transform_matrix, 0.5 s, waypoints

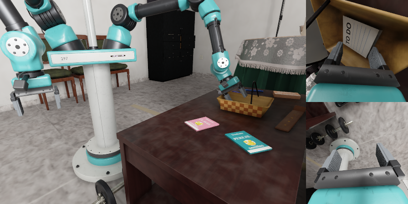R 546 -220 650, -1 0 -100, 18 -98 0, 94. L 571 650 558, 52 26 -81, -73 -35 -58, 70. Camera 1142 -54 822, -88 35 -32, 38 92 -4
right matrix: 0.984 0.181 -0.007 0.546 0.181 -0.984 0.000 -0.220 -0.007 -0.001 -1.000 0.650; gripper: 0.094
left matrix: 0.440 -0.730 0.522 0.571 -0.898 -0.354 0.262 0.650 -0.006 -0.584 -0.812 0.558; gripper: 0.070

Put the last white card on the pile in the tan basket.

left matrix: 0.440 -0.719 0.538 0.545 -0.898 -0.350 0.267 0.637 -0.004 -0.601 -0.799 0.616
